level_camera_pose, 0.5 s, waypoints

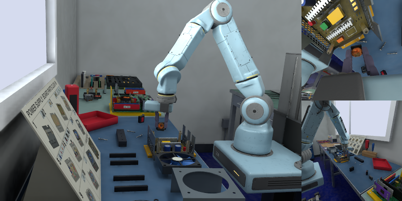R 70 329 1094, 0 100 0, -99 0 17, 23. Base. Camera 411, 1 21 98, 100 -6 0
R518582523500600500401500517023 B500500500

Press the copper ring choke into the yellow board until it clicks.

R519586518500600499401500487000
